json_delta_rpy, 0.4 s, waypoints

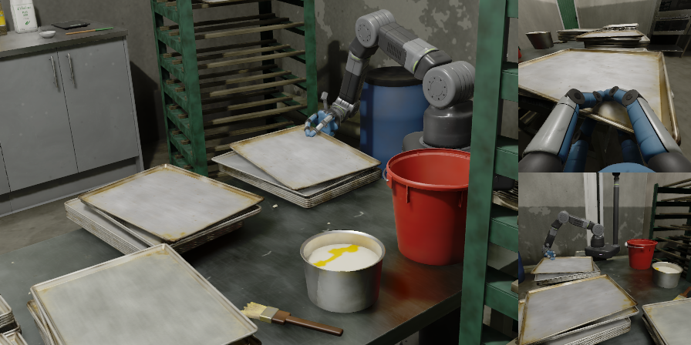R 427 -207 58, 49 86 -15, 53 -43 -73, 0, tips 0 -7 145, 8 -2 145, 0 8 145, -7 2 145. Camera 335 1878 777, 12 -92 -37, -99 -10 -6

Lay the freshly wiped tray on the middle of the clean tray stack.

{"arm": {"position": {"x": 0.0, "y": 0.0, "z": -8.0}, "rotation": {"roll": -5.0, "pitch": 0.9, "yaw": -0.1}, "thumb": {"thumb_x": 0.0, "thumb_y": 27.4, "thumb_z": -22.0}, "index": {"index_x": -41.1, "index_y": 1.3, "index_z": -39.1}, "middle": {"middle_x": -0.5, "middle_y": -41.0, "middle_z": -39.0}, "ring": {"ring_x": 38.6, "ring_y": -1.8, "ring_z": -36.6}}}
